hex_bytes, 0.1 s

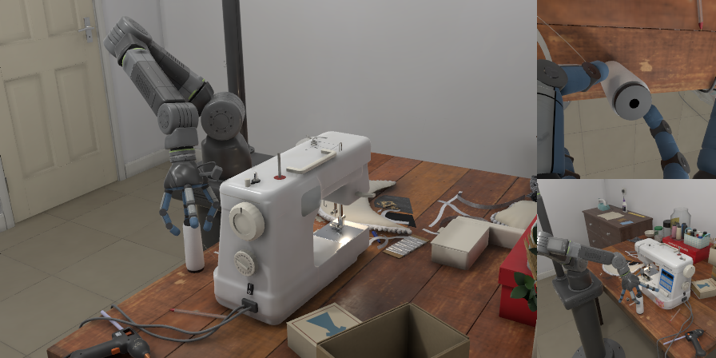R -204 610 1289, 8 93 -36, -98 0 -22, 53, tips 0 -34 147, 113 0 131, 0 35 147, -113 0 131. Camera 718, -2 36 93, 100 5 0

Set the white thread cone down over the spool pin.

800800800800800800B5D8008138008008008008007EE7FF800800800
